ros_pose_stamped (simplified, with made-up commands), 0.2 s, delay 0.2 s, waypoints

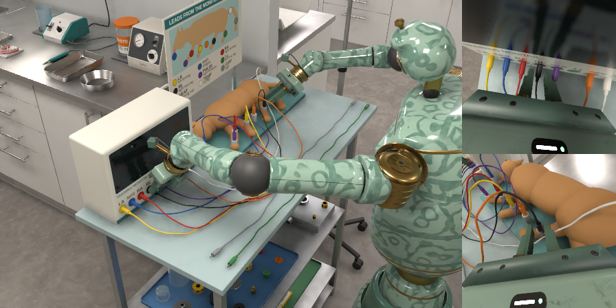R 656 -236 78, 50 65 -57, 79 -61 0, 22. L 688 348 62, 55 9 -83, -7 -99 -15, 21. Base. Camera -141 1184 1003, 46 -67 -58, -83 -55 -2
right_pose: {position: {x: 0.6562, y: -0.2359, z: 0.0784}, orientation: {x: -0.794, y: -0.392, z: -0.417, w: 0.204}}
right_gripper: {position: 0.0215}
left_pose: {position: {x: 0.6877, y: 0.3477, z: 0.0616}, orientation: {x: -0.955, y: 0.056, z: -0.286, w: 0.061}}
left_gripper: {position: 0.0211}
base: {forward: 0.0000, left: 0.0000, turn_left: 0.000}

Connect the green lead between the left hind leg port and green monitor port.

right_pose: {position: {x: 0.5951, y: -0.2684, z: 0.1102}, orientation: {x: -0.804, y: -0.438, z: -0.366, w: 0.168}}
left_pose: {position: {x: 0.6332, y: 0.3534, z: 0.0857}, orientation: {x: -0.955, y: -0.040, z: -0.283, w: 0.082}}
base: {forward: -0.0001, left: 0.0000, turn_left: 0.000}
